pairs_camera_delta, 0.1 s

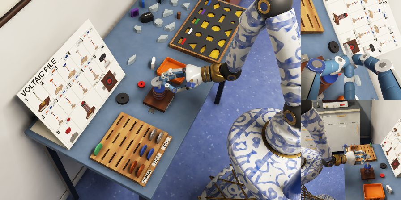R 49 -74 1295, -95 13 29, -9 -99 14, 1, tips 0 -9 145, 9 5 146, -7 0 143. Base. Camera 1171, 0 -57 -82

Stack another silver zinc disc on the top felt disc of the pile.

position x=+11 y=-11 z=+14 rotation rx=+0.9 ry=-11.4 rz=+2.2 grip=-1 thumb thumb_x=+0 thumb_y=+11 thumb_z=-6 index index_x=-19 index_y=-13 index_z=-14 middle middle_x=+14 middle_y=-5 middle_z=-9 | base forward=+0 left=+0 turn_left=+0.0
